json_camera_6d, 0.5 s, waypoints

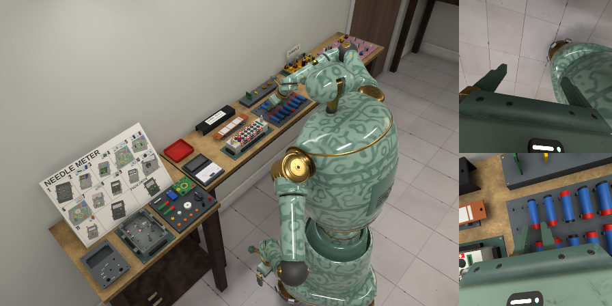R 208 -232 1803, -29 37 88, 71 -54 46, 22. L 172 519 1557, 7 70 71, 70 -54 46, 110. Base. Camera 1983, -7 -70 -71
{"right": {"position": [0.208, -0.232, 1.803], "rotation": [-0.646, -0.756, 0.103, 0.705, -0.540, 0.459], "gripper": 0.022}, "left": {"position": [0.172, 0.519, 1.557], "rotation": [-0.712, -0.464, 0.527, 0.699, -0.545, 0.464], "gripper": 0.110}, "base": [0.000, 0.000, 0.000]}

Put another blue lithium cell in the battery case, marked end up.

{"right": {"position": [0.210, -0.217, 1.817], "rotation": [-0.647, -0.755, 0.104, 0.705, -0.541, 0.458], "gripper": 0.022}, "left": {"position": [0.172, 0.519, 1.557], "rotation": [-0.712, -0.464, 0.527, 0.699, -0.545, 0.464], "gripper": 0.110}, "base": [0.000, 0.000, 0.000]}
